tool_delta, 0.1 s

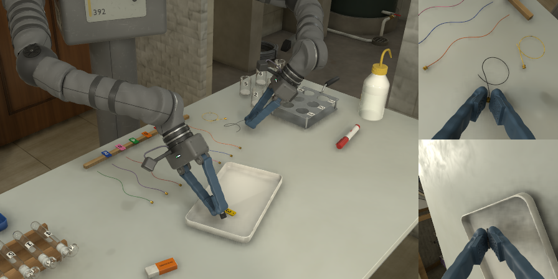R 33 712 879, 51 73 -45, -55 68 48, 0. L 133 727 1287, -58 82 -1, -3 0 100, 4. Camera 753, 1 52 85, 100 -2 0

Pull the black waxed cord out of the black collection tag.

R501505508500501501515 L495500502501499500514
